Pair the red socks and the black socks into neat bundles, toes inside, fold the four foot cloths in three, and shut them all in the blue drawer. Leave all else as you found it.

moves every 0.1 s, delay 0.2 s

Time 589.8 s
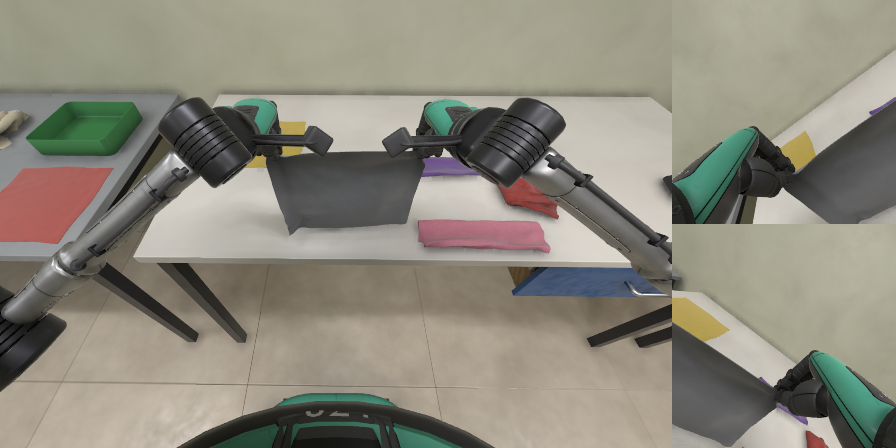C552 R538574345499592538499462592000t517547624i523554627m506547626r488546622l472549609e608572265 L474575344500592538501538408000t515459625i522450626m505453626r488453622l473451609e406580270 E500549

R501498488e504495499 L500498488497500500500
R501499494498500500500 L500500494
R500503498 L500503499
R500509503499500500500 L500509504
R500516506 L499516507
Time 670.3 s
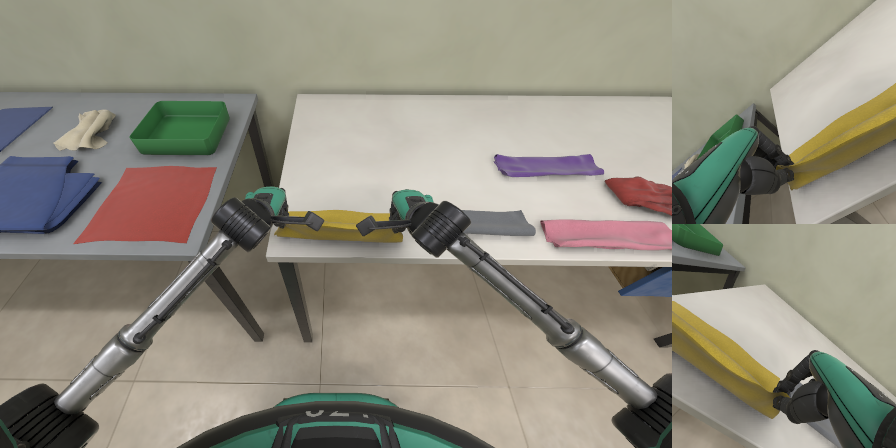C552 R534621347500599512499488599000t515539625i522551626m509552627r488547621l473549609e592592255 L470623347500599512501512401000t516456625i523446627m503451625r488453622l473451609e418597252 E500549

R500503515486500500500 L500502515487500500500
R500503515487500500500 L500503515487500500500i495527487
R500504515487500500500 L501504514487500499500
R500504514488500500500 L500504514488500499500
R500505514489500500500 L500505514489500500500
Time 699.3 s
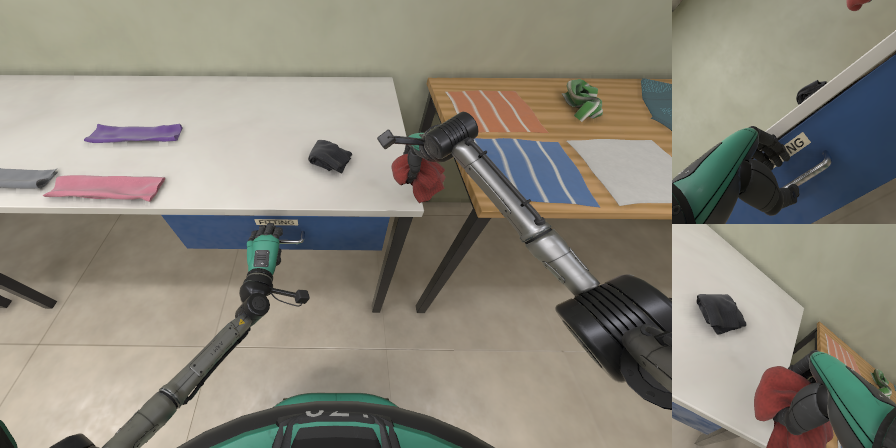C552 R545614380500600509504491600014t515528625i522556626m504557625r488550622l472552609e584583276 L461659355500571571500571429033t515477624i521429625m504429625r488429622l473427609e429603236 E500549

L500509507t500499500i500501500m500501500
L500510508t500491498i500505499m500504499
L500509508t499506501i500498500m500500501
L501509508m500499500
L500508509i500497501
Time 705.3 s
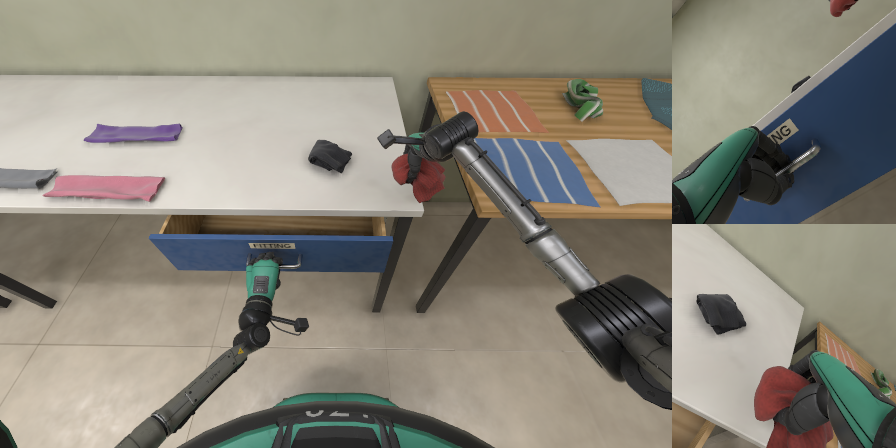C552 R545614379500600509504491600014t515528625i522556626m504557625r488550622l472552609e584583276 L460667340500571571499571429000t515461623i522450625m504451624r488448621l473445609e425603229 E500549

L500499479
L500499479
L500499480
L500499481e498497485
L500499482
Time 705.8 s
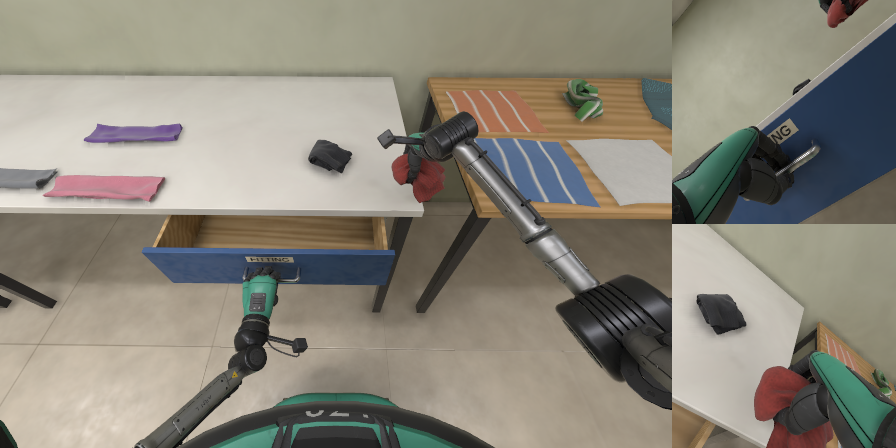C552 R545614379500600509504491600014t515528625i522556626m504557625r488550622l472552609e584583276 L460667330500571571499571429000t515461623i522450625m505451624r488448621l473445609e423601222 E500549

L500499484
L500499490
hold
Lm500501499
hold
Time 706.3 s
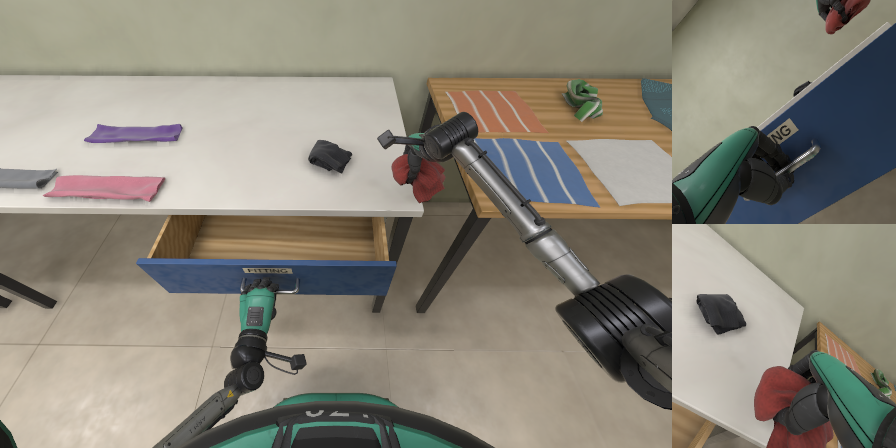C552 R545615379500600509504491600014t515528625i522556626m504557625r488550622l472552609e584583276 L460667324500571571499571429000t515461623i522450625m505451623r488448621l473445609e422601218 E500549

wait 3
L500498498
hold
hold
L501498499t505468483m499500500
hold
hold
Lt505471486i498517492
Lt504476489i498514493m500498501r500503499
Lt503479492i499513495m500497502r500502499l502505498
L500498499t503481493i500511496m501502499
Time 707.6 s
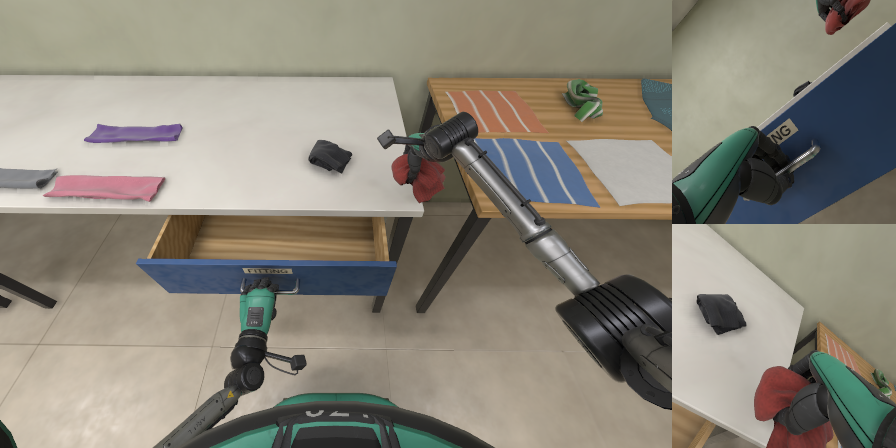C552 R545615379500600509504491600014t515528625i522556626m504557625r488550622l472552609e584583276 L460667324500571571499571429000t515461623i520450625m504449624r488448621l473445609e422600217 E500549

Lt503483494i499510496m501503498l502504498
Lm500502498
Lt502484495i499509496l501503499 B499500500
Lm500499500r500501500l501502499 B490500500
Lt502485494 B476500500
Lt502486495 B461500500
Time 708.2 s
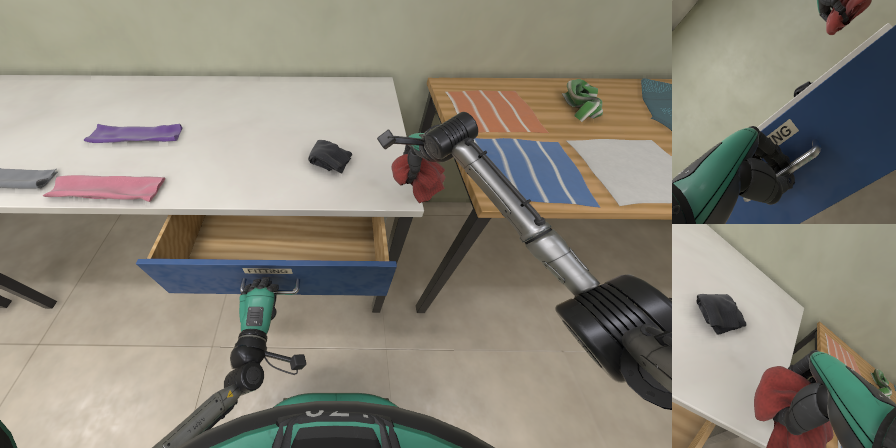C552 R545615379500600508504492600014t515528625i522556626m504557625r488550622l472552609e584583275 L460667324500571570500570429000t515462624i521449625m504450623r488448621l473445609e422600216 E500549

Lt502488496m500501500r501503499 B453500500
B452500500
Lt502487495l501503499 B461500500
Li499508497r500502499 B476500500
hold
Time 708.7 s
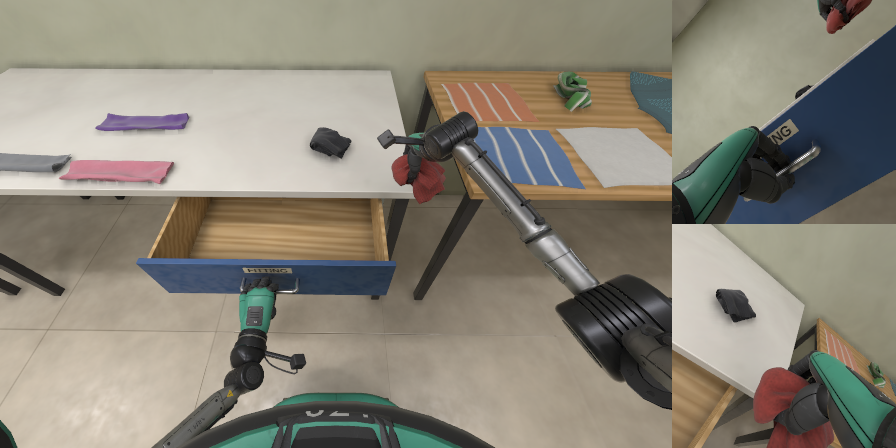C552 R545614380500600509503491599014t515528625i522556626m504557625r488550622l472552609e584583278 L460667325501571571500571429000t515463624i521450625m504449624r488448621l473446608e422601220 E500549

hold
Lt503485495
Lt503485495m500501500
Ll500501500
hold
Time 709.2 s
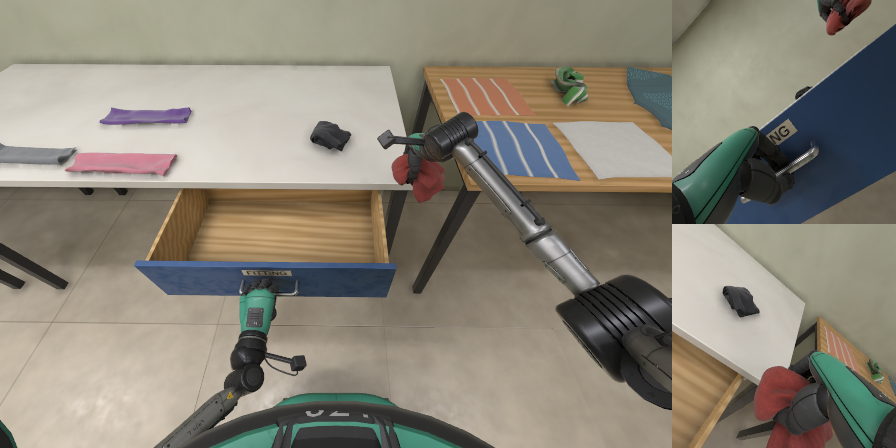C552 R545615379500600508504492600014t515528625i522556626m504557625r488550622l472552609e584583275 L460667323501571570500570429000t515462624i521452624m504450624r488450621l473446608e422600216 E500549

hold
Ll500502499
hold
hold
L500499499
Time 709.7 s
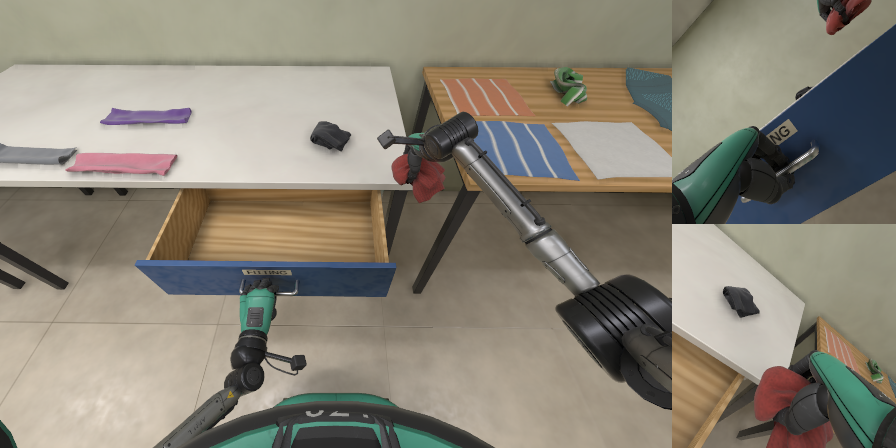C552 R545615379500600509504491600014t515528625i522556626m504557625r488550622l472552609e584583276 L460667324501571571500571429000t515462624i521452625m504451624r488450621l473446608e422600217 E500549

B499500500
B493500500
L500499499t502485495 B482501500
Li499507497 B475501500
Li499508497 B479501500
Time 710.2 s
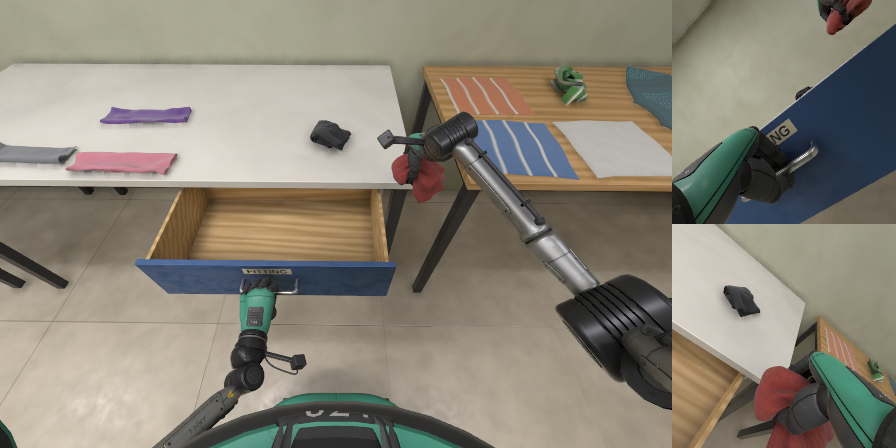C553 R545615379500600508504492600014t515528625i522556626m504557625r488550622l472552609e584583274 L460668324500571571500571429000t515461624i521451625m504451624r488450621l473445608e422600216 E500549

hold
hold
Lt502484494l499501500
Li500506498
Lm500501500
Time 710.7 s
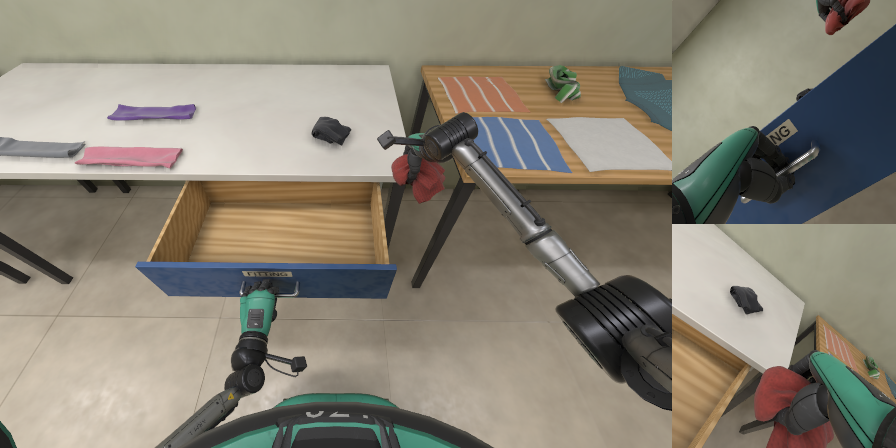C552 R545615379500600508504492600014t515528625i522556626m504557625r488550622l472552609e584583275 L461668323500571571500571429000t515462624i521452625m504451624r488450621l473446608e422600217 E500549

Lt502485495i499508497l500502500
Li498510496
Ll500503499
Li499509496
Li500508497
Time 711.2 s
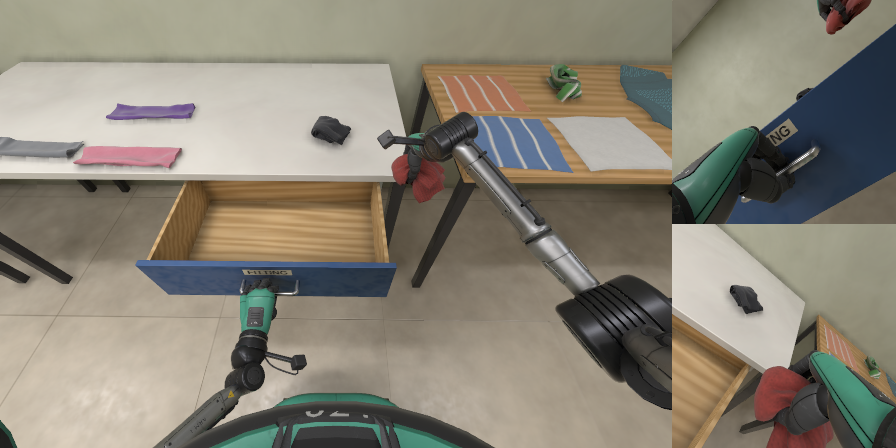C552 R545614380500600509504491600014t515528625i522556626m504557625r488550622l472552609e584583276 L461668324500571571500571429000t515462624i520451625m504452624r488450621l473446609e422601218 E500549

L500499499i500507497
Lt501486496i500506498
Lt500494498i499503499l500501500
Lt500501500i499500500l500499500
Lt500501500i499500500m500499500r500499500
Lt500501500i500499500m500497500r500497500l500498500
Lt500501499i500495500m500496500r500496500l499497500
Lt500503499i500496499m500494500r500494500l499495500
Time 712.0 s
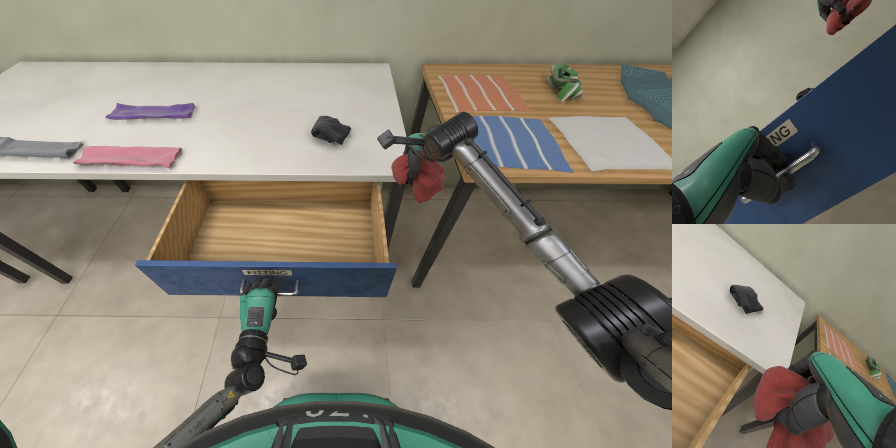C552 R545615380500600509504491600014t515528625i522556626m504557625r488550622l472552609e584583276 L461667324500571571500571429000t515465625i520449626m504451623r488449621l473445609e422601218 E500549

Lt500510499i500484498m500488501r500491500l500492500
Lt500513500i500481498m500486501r500486501l500489501
L500500500t500508500i500486500m500488501l500490501
Lt500502500m500491501r500492501l500492500
Lm500491502
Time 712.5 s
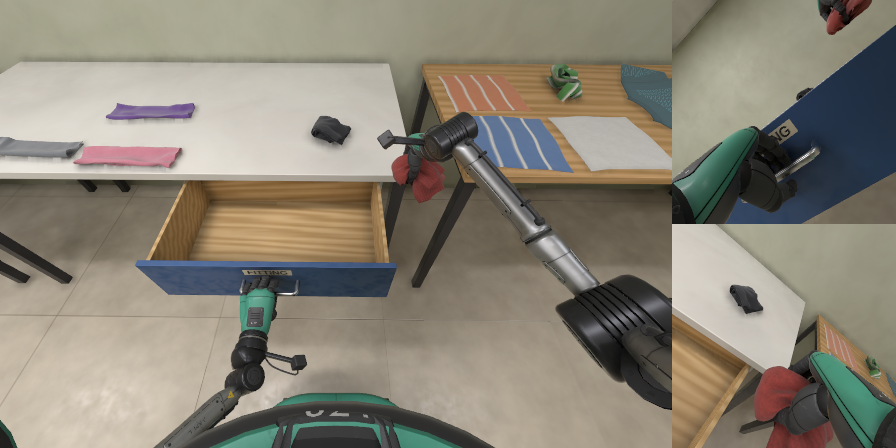C552 R545614380500600509504491600014t515528625i522556626m504557625r488550622l472552609e584583276 L461668324500571570500570429027t515477624i520431624m504437623r488433621l472432609e422601218 E500549

Lt500499501i501500501m499491503
Lm499492502
Lm499493502
Lm500494501
hold
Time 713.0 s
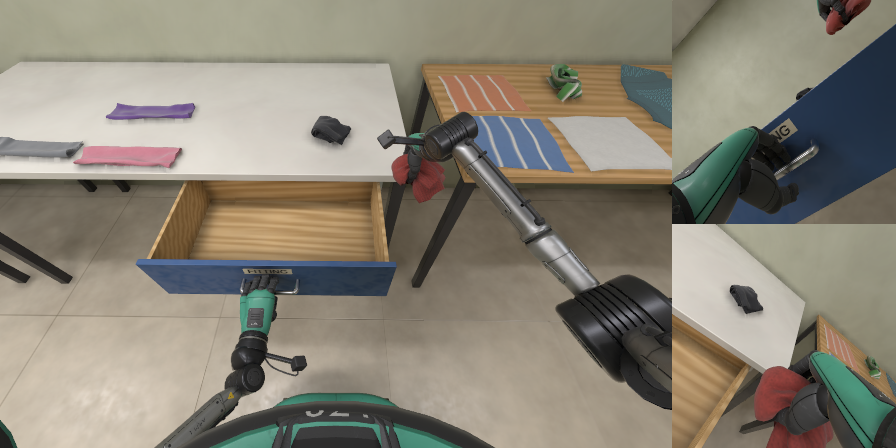C552 R545614380500600509504491600014t515528625i522556626m504557625r488550622l472552609e584583276 L461668324500571571500571429030t515476625i521430626m504431625r488430622l472428609e422601218 E500549

L497497499498501500500
L494494496496502500500
L492491493494503501500m500497501
L491489493492503501500m500502500
L491484494490502501500m500504499
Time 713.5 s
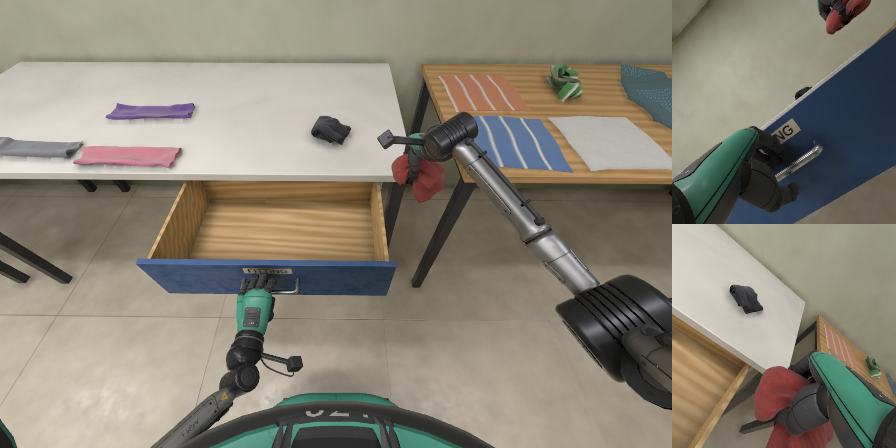C552 R545615380500600509504491600014t515528625i522556626m504557625r488550622l472552609e584583276 L458665321502575566497566425033t515476625i521430626m504426626r488430622l472428609e419599214 E500549

L491479497489501500500m500504499
L493475499490500500500
L495474501491500500500e490493493
L498474502490500501500e466489512
L500473503487499501500e457487526
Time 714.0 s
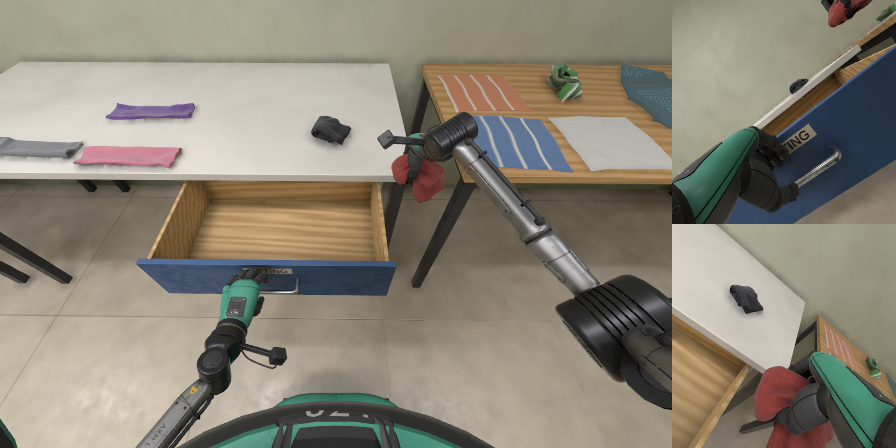C552 R545614380500600509504491600014t515528625i522556626m504557625r488550622l472552609e583583276 L455655320503585553496553415030t515476625i521430626m504430625r488430622l472428609e418595204 E500549

L503472504485499501500e462488532
L506471506484499500500e472491535
L508471508484498500500e482495536
L509471509484498500500
L508473511485499501500
